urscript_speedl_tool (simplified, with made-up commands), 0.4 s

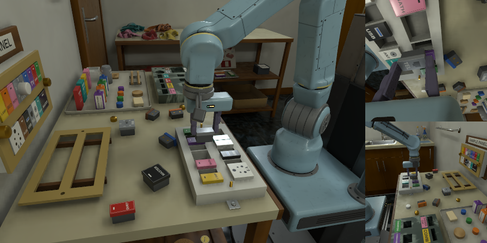R 39 303 512, -1 100 0, -98 -1 -18, 43. Camera 388, 1 48 87, 100 -2 0

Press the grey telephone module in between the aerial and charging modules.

speedl(in_tool([0.057, -0.119, 0.018, 0.00, 0.00, 0.00]), a=5)
rq_move(135)
